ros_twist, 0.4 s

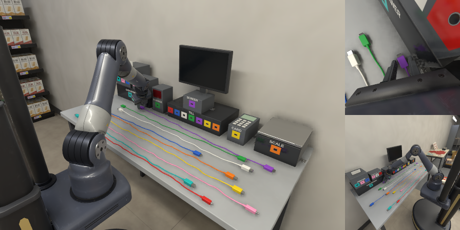R 590 347 21, 31 45 -84, 94 -26 21, 32. Base. Camera -187 -618 551, 67 60 -44, 67 -74 0

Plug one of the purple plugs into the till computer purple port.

twist: {linear: {x: 0.000, y: 0.000, z: 0.000}, angular: {x: 0.00, y: 0.00, z: 0.00}}
gripper: {position: 0.000}
cmd_vel: {linear: {x: 0.000, y: 0.000}, angular: {z: 0.000}}
